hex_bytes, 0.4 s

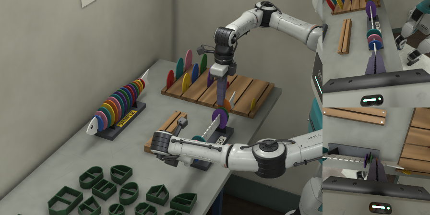R 219 1023 1627, 1 100 0, 46 0 89, 3. L 88 1065 1339, 33 71 62, 89 0 -46, 3. Base. Camera 2007, 0 54 84, 100 0 0

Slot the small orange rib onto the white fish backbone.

7FE7FE876800800800FFF800800800800800800FFC800800800
